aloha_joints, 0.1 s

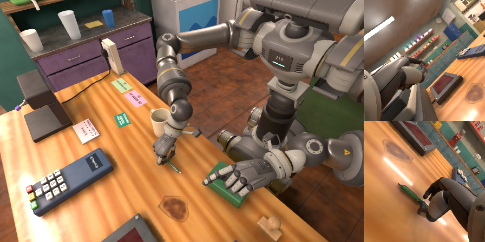R joints 109 32 -105 99 -129 61 -105, 685 -69 910, 0 0 -100, 100 9 0, 2, tips 15 29 91, 15 50 92, 5 36 63, -8 34 56, -18 33 50. L joints 102 66 -83 120 23 -36 68, 685 183 1093, 61 -22 -76, -72 26 -65, 0, tips 27 -66 79, 25 -92 102, 4 -34 54, -8 -32 50, -18 -32 46. Torso joints 197. Camera 874 302 1545, -40 -56 -72, -78 63 -5
[1.781, 1.158, -1.449, 2.094, 0.395, -0.635, 1.193, 0.00, 0.027, -0.066, 0.079, 0.025, -0.092, 0.102, 0.004, -0.034, 0.054, -0.008, -0.032, 0.050, -0.018, -0.032, 0.046, 1.900, 0.567, -1.824, 1.720, -2.259, 1.073, -1.826, 0.03, 0.015, 0.029, 0.091, 0.015, 0.050, 0.092, 0.005, 0.036, 0.063, -0.008, 0.034, 0.056, -0.018, 0.033, 0.050, 0.197]

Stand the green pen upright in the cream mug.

[1.780, 1.157, -1.449, 2.094, 0.394, -0.635, 1.193, 0.00, 0.027, -0.066, 0.079, 0.025, -0.092, 0.102, 0.004, -0.034, 0.054, -0.008, -0.032, 0.050, -0.018, -0.031, 0.046, 1.902, 0.522, -1.810, 1.708, -2.242, 1.097, -1.807, 0.17, 0.015, 0.021, 0.090, 0.014, 0.058, 0.092, 0.005, 0.036, 0.063, -0.008, 0.034, 0.056, -0.018, 0.033, 0.050, 0.197]
